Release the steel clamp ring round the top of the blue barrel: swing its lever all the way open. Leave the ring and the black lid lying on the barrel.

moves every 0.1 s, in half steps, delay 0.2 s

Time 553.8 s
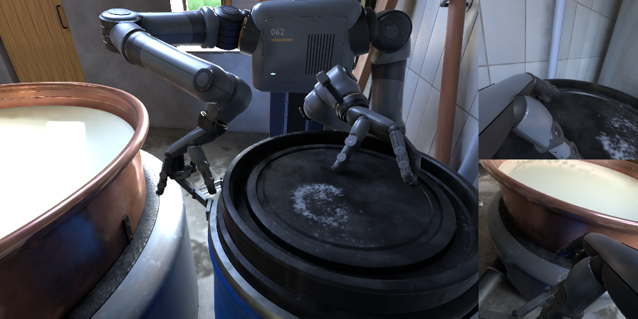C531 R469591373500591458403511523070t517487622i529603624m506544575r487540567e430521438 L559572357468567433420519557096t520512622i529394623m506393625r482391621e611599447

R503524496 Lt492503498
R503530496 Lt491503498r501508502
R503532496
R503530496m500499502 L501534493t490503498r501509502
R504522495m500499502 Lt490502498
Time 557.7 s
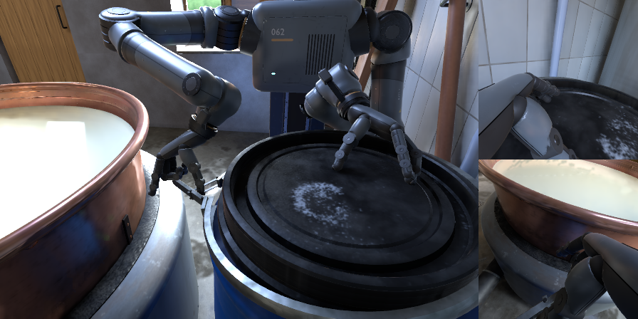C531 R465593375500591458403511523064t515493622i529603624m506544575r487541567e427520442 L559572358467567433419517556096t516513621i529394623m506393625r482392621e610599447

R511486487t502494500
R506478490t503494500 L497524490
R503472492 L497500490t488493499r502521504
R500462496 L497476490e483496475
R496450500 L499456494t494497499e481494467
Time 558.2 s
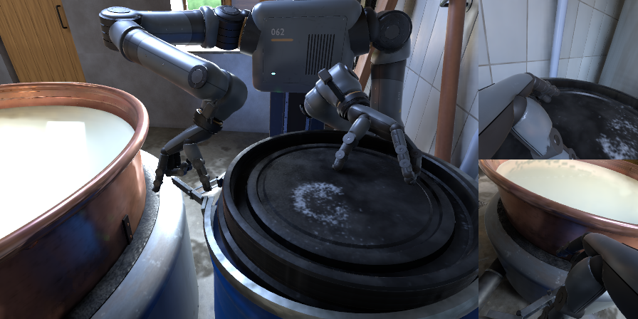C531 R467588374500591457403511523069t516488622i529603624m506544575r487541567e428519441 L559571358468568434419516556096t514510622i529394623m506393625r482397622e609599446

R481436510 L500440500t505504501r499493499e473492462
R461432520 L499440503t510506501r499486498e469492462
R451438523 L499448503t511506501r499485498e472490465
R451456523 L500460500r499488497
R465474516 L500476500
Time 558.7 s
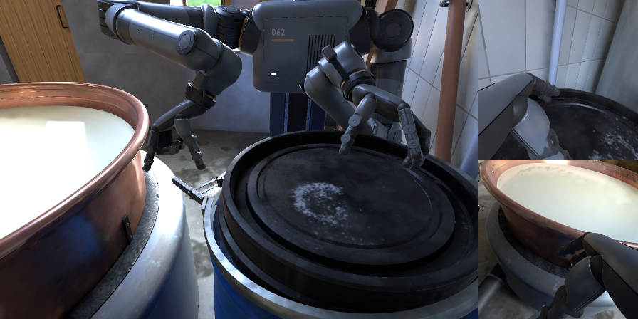C531 R462572376500591458403511523070t517487622i529603624m506544575r487541567e425510452 L559559357467568435419515556096t512511622i529394623m506393625r483402623e602597436

R485490506 L500490500
R498498501
hold
hold
hold
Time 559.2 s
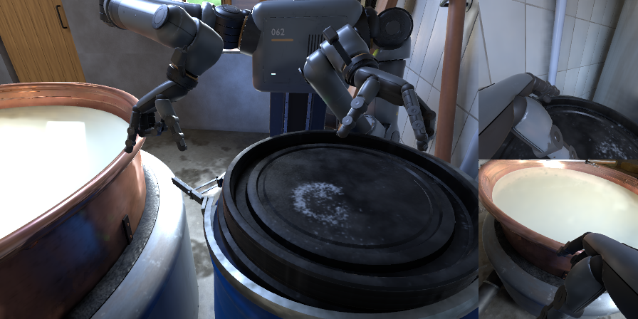C531 R456567379500591458403511523070t517487622i529603624m506544575r487541567e423508457 L559554357467568435419515556096t517513622i529394623m506393625r482393621e600596433

hold
R498504501
hold
hold
hold
hold
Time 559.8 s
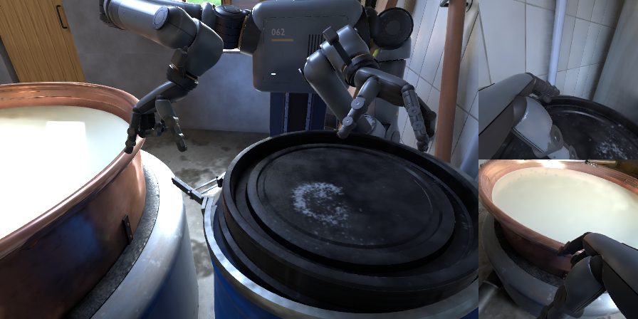C531 R456568379500591458403511523070t517487622i529603624m506544575r487541567e423508458 L559554357467568435419515556096t517513622i529394623m506393625r482393621e600596434

hold
hold
hold
hold
hold
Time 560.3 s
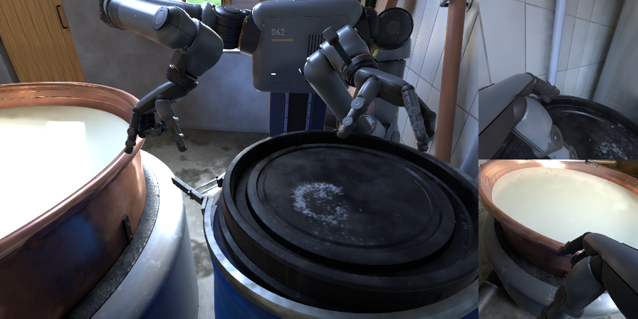C531 R456568379500591458403511523070t517487622i529603624m506544575r487541567e423508458 L559554357467568435419515556096t517513622i529394623m506393625r482393621e600596434

hold
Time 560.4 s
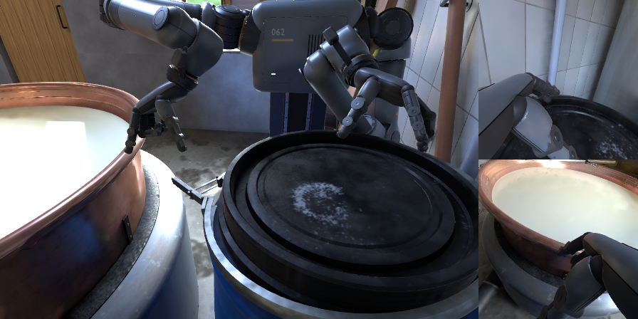C531 R456568379500591458403511523070t517487622i529603624m506544575r487541567e423508458 L559554357467568435419515556096t517513622i529394623m506393625r482393621e600596434

hold
hold
hold
hold
hold
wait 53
done
